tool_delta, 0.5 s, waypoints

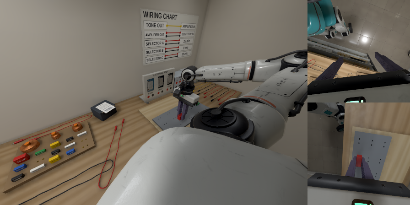R 161 415 453, 0 100 0, -60 0 80, 19. L -324 216 -298, 0 100 0, -43 0 -90, 128. Base. Head -64 35. Camera 1358, 0 57 82, 100 0 0

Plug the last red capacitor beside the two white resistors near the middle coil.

R665581481500500500481 L500500500 B500500500 E500500
